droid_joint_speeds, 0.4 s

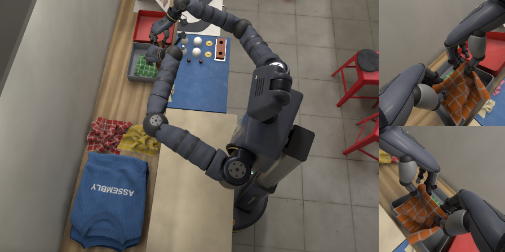R joints 69 46 -45 79 91 -78 -13, 620 -238 543, -8 21 -98, 74 67 8, 0, tips 18 43 122, 21 59 126, 4 57 124, -13 63 121, -27 55 109. L joints 97 -1 -90 78 57 -73 86, 594 -162 543, 7 -21 -98, -100 4 -8, 0, tips 16 -45 121, 20 -60 125, 4 -59 125, -12 -66 121, -28 -58 109. Torso joints 931. Base. Camera 96 566 1784, 16 -36 -92, -90 -44 1

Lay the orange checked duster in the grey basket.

[0.04, -0.18, -0.06, -0.27, -0.07, 0.02, -0.11, 1.00, 0.000, 0.000, 0.000, 0.000, 0.000, 0.000, 0.000, 0.000, 0.000, 0.000, 0.000, 0.000, 0.000, 0.000, 0.000, -0.09, 0.01, -0.01, -0.17, 0.01, 0.12, -0.15, 1.00, 0.000, 0.000, 0.000, 0.000, 0.000, 0.000, 0.000, 0.000, 0.000, 0.000, 0.000, 0.000, 0.000, 0.000, 0.000, 0.000, 0.000, 0.000, 0.000]
